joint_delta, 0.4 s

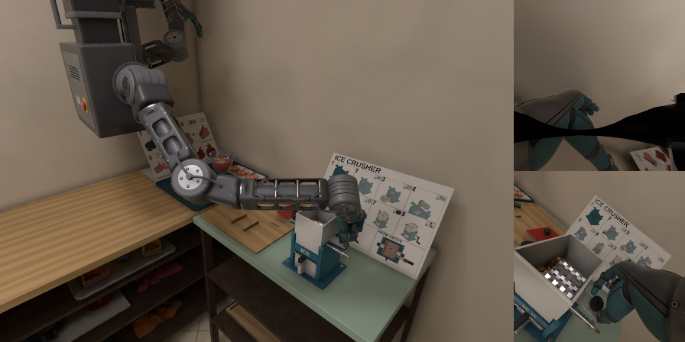R joints -7 50 40 63 74 -75 -62, 370 -737 1019, 0 0 -100, 97 22 0, 10, tips 1 29 125, 29 65 126, 7 44 70, -10 41 62. L joints 103 -20 53 87 -64 -115 -54, 532 393 1544, 0 0 -100, -100 0 0, 96, tips 15 12 123, 21 -106 124, 4 -106 125, -13 -107 122. Torso joints 617. Base. Camera -262 -1113 1551, 57 70 -42, 77 -63 0

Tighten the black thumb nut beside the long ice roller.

R500500500500500500500490t510513500i495486497m500500500r500500500 B500500500
